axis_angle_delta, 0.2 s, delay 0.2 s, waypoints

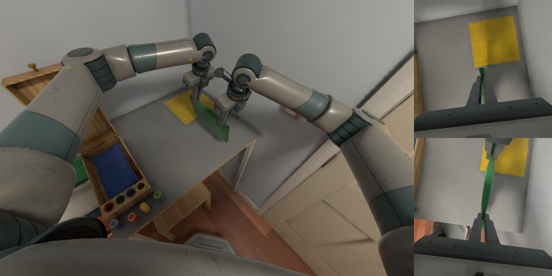R 596 26 198, 16 20 -97, 76 -65 -1, 9. L 719 170 199, 17 20 -96, 76 -65 0, 9. Base. Head 10 52. Camera 131 11 676, 60 11 -79, 17 -98 0

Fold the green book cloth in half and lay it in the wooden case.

right position: 0.0 0.1 0.0; rotation: -0.79 -0.56 -0.25 0.4; gripper: 0.4
left position: 0.0 0.2 0.0; rotation: -0.88 -0.39 0.27 0.2; gripper: 0.6
base: 0.9 -0.2 10.0
head: -0.1 0.0
